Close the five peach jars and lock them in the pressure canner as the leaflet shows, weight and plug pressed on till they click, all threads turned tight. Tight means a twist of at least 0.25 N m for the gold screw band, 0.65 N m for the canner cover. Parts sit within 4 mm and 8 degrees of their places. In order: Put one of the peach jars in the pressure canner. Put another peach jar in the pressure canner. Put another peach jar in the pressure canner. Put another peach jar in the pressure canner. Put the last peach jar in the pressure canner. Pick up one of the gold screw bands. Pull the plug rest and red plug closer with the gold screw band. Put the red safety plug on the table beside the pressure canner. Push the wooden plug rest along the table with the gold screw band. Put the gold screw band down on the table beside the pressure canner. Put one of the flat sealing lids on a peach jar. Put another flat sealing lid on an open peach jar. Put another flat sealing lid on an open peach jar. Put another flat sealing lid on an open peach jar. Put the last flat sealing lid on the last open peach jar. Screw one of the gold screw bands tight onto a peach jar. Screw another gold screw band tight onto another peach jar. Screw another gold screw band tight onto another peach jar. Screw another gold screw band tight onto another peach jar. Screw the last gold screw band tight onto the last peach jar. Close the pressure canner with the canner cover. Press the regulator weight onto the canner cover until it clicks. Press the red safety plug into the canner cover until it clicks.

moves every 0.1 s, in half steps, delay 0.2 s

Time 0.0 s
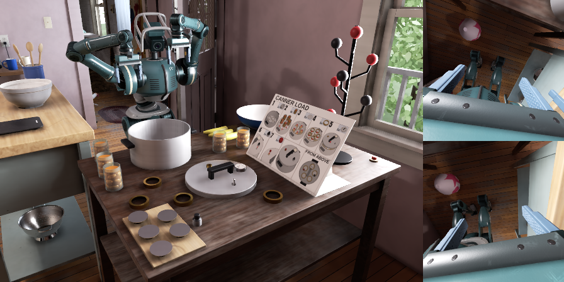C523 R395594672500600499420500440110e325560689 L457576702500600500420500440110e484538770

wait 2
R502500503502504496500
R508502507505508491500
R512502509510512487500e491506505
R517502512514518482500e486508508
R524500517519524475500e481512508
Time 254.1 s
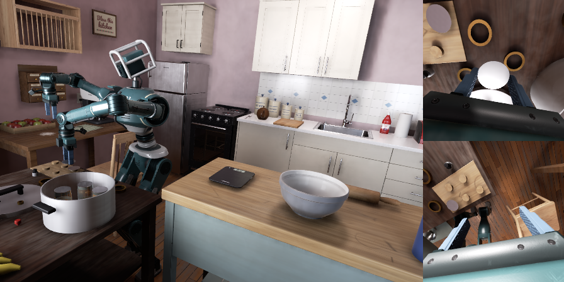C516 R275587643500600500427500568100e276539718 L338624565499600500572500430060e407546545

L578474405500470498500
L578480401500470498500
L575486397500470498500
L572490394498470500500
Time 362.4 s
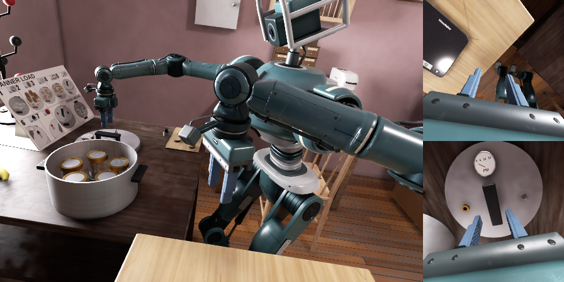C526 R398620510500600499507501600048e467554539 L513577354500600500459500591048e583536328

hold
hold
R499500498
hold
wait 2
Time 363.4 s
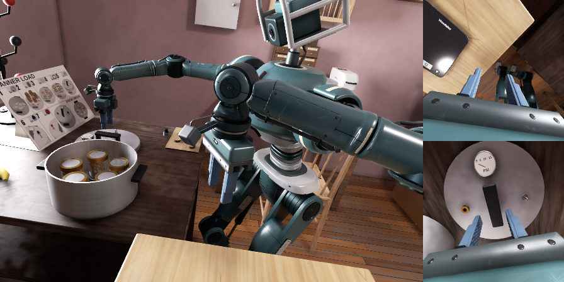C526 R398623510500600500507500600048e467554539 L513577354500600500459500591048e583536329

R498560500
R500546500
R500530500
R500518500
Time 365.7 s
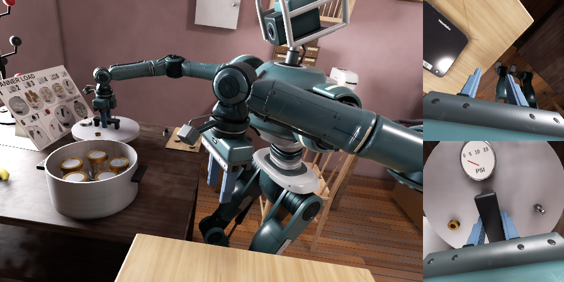C526 R397618509501600500508500600030e466553538 L513577354500600500459500591048e583536328

R525430403500472502500e488472466
R527458387500466500500e488478451
R530478382500466500500e487486445
R531488380498466500500e485492436
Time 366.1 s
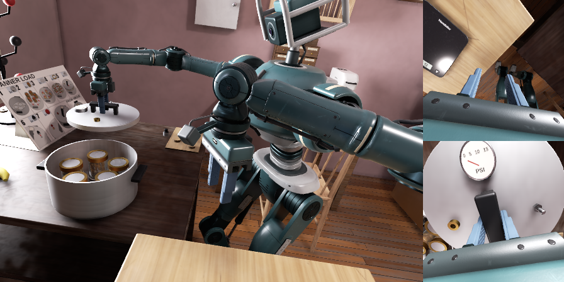C526 R401599496500600500494500600030e465546535 L513577354500600500459500591048e583536328

R531490380498464500500e489494431
R531490380500464502500e490496425
R531490380500466502500e494494418
R530490382500466500500e500498411
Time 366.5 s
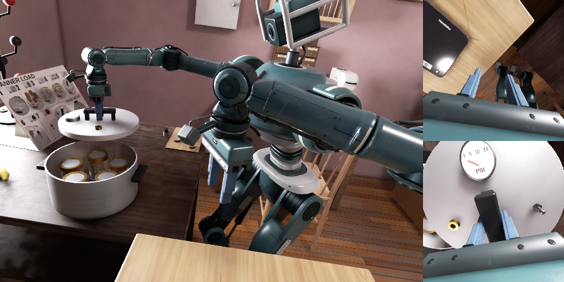C526 R407597471501600500468500595030e462544521 L513577354500600500459500591048e583536329

R530490382500466500500e506500404
R532492382498466500500e511500400
R528494390498468501500e517500399
R520512422500478502500e517510426
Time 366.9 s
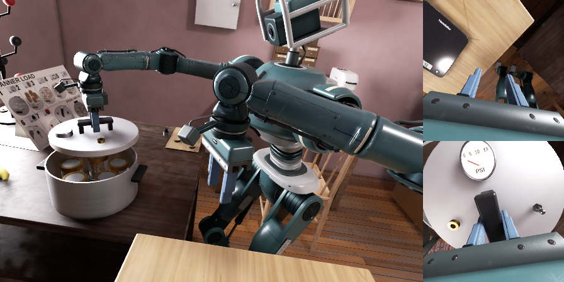C526 R413596445501600501445500583030e461544502 L513577354500600500459500591048e583536329

R512528460500488502500e507516463
R503522488e502514490
R500502498e500504498
Re500498500
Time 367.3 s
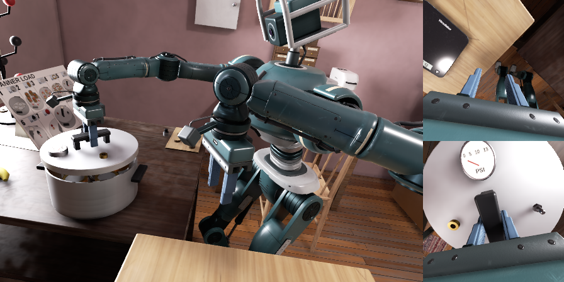C526 R417600427500600500431500572030e464546486 L513577353500600500459500591048e583536328

hold
hold
hold
R501492502
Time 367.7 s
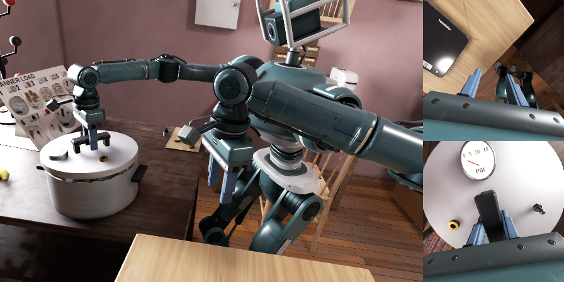C526 R417601427500600500431500572030e464547486 L513577354500600500459500591048e583536328

hold
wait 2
R502504500
R504516501
R504522501
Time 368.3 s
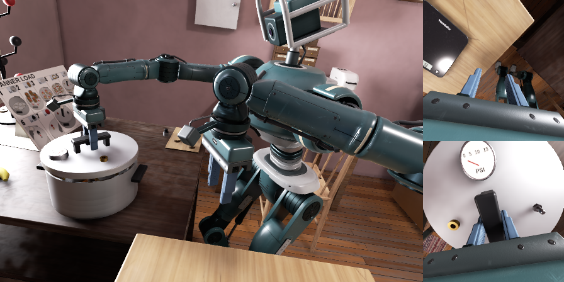C526 R417601427500600500431500572030e464547486 L513577354500600500459500591048e583536328

R500516500
R500514500
R502512499e499504496
R502506499e500500500
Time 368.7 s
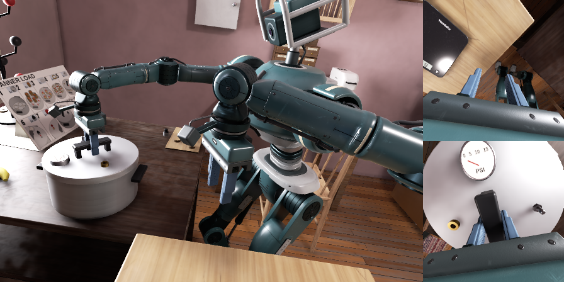C526 R417607428500600500431500572030e464550487 L513577354500600500459500591048e583536328

Re500500502
hold
hold
R502502500500514500500
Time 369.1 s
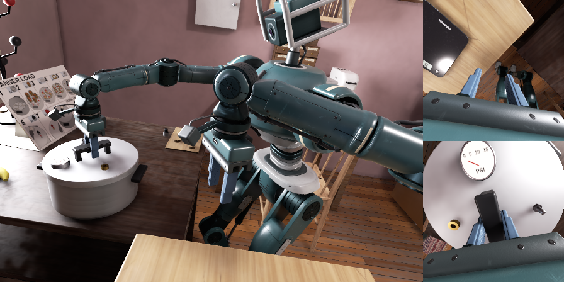C526 R417608427500600500431500572030e464551486 L513577354500600500459500591048e583536328

R501502502500530500500
R501502502500542500500
R502502500500546500500
R502502500500548500500e500498500
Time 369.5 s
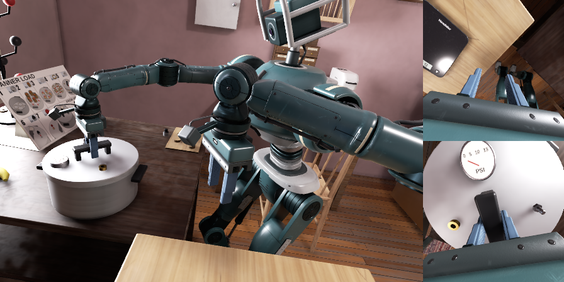C526 R417609427500600500439500579030e464551486 L513577354500600500459500591048e583536328

R502502500500548500500
R502502500500546500500
R502502500500548500500
R502502500500550500500
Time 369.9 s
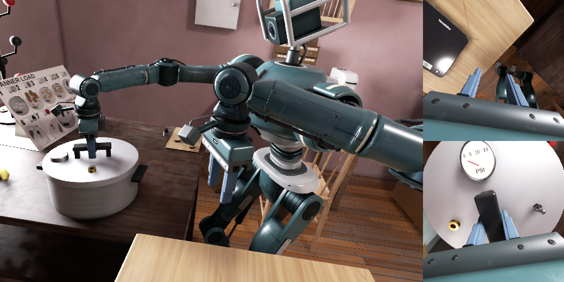C526 R417609427500600500470500595030e464551486 L513577354500600500459500591048e583535328

R502502500500550500500e500498498 Le500500502
R502502500500544500500
R502502500502538500500
R500502500502528500500
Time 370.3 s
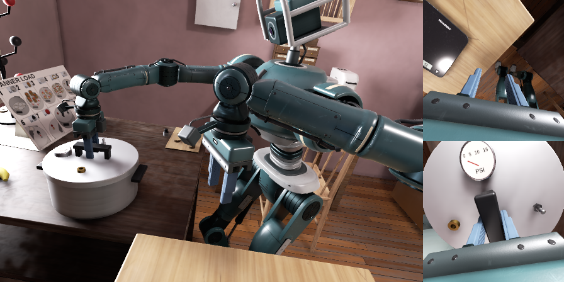C526 R417609428500600500504500600030e464551487 L513577354500600500459500591048e583535329

R500502500500516500500
hold
hold
R498502500500514500500
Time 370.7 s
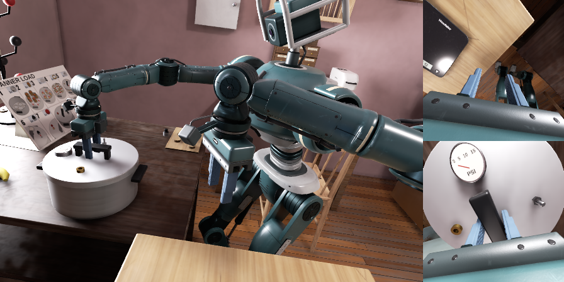C526 R418609428500600500518500598033e464551487 L513577354500600500459500591048e583535329

R498502500500520500500
R498502500500524500500
R500502500500524500500
hold
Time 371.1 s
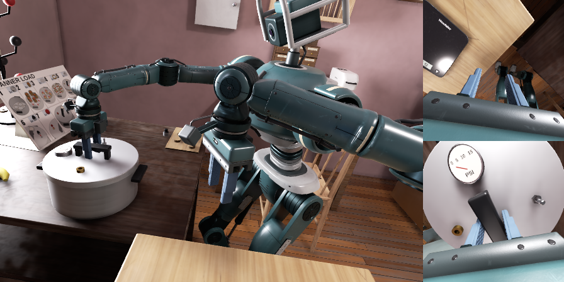C526 R418609428500600500523500597035e464551487 L513577354500600500459500591048e583535329

hold
hold
R498496500500500500500
R498500500500490500512
R498500500500488500500
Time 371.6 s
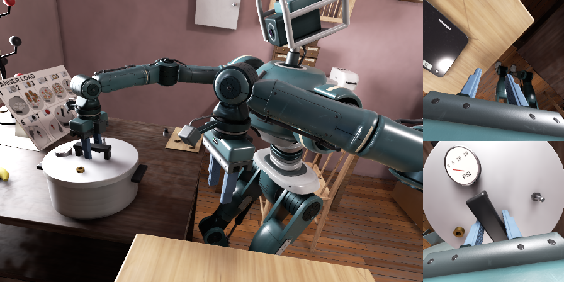C526 R418609428500600500527500596036e464551487 L513577354500600500459500591048e583535329

hold
hold
R502494500
R502470500e499476498
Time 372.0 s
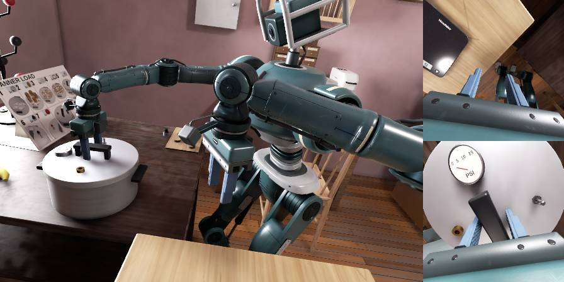C526 R417609428500600500521500598048e464551487 L513577354500600500459500591048e583535329

R503442503
R520424519500496500500
R539426543500492498490
R556450564500488500500
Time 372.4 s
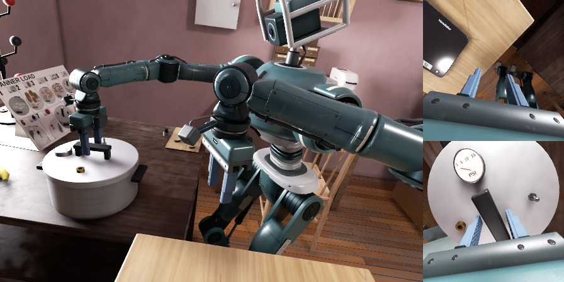C526 R418603428500600500522500598048e464547487 L513577354500600500459500591048e583535329

R570482575500486500500
R575500585500484498500e499490617
R576506590500484498500
R568516598500484498500
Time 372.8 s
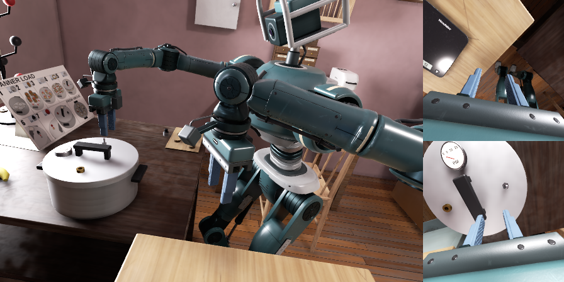C526 R429592439499600499514501599038e462541507 L513577354500600500459500591048e583535329

R556526603500484498500
R539540607500484498500
R522550607500484498500
R506558605500486498500e541524591
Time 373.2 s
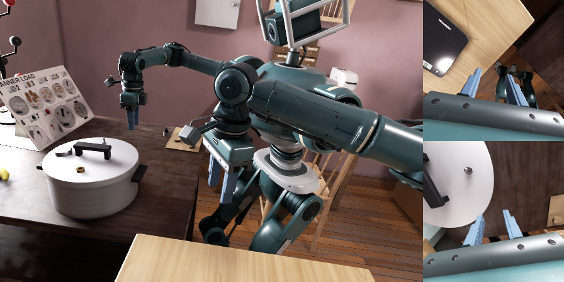C526 R443595459499600499502501600038e465542532 L513577354500600500459500591048e583535329

R493564601502486499500
R486566597502488500500
R484568597500488500500
R484564597500488500500
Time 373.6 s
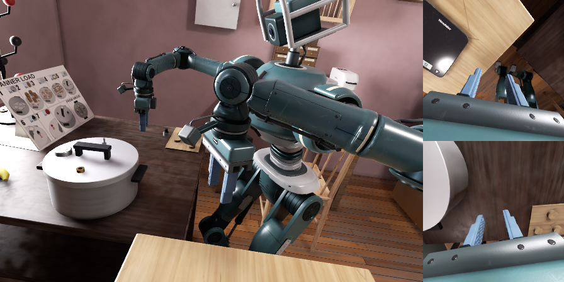C526 R445607481500600500492500600038e473547551 L513577354500600500459500591048e583535329

R485562593500488500500
R487552577500490500500
R490540557500494500500
R494522533
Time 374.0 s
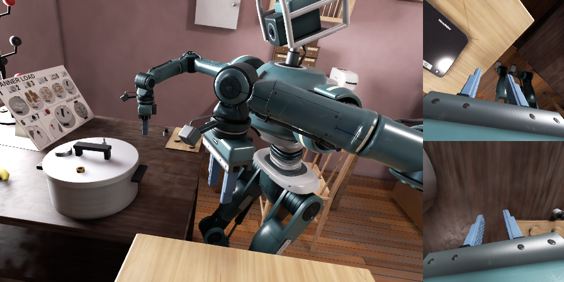C526 R442621502500600500483500598038e483552563 L513577354500600500459500591048e583535329

R497508512
hold
hold
hold
